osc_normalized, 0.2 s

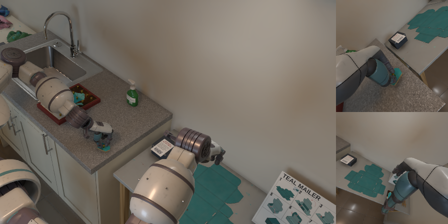R 606 -571 1355, 0 0 -100, 100 0 0, 119, tips 21 -14 152, 30 130 154, 6 130 155. L 627 41 949, 0 -1 -100, -98 21 0, 0, tips 21 -41 153, 25 -70 155, 9 -54 86. Base. Camera -72 -968 2286, 57 49 -66, 71 -70 10

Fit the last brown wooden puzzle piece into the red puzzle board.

[0.000, 0.000, 0.000, 0.000, 0.000, 0.000, -1.00, 0.000, 0.000, 0.000, 0.000, 0.000, 0.000, 0.000, 0.000, 0.000, 0.002, 0.083, 0.147, -0.001, 0.000, -0.101, 1.00, 0.000, 0.000, 0.000, 0.000, 0.000, 0.000, 0.000, 0.000, 0.000, 0.000, 0.000, 0.000]
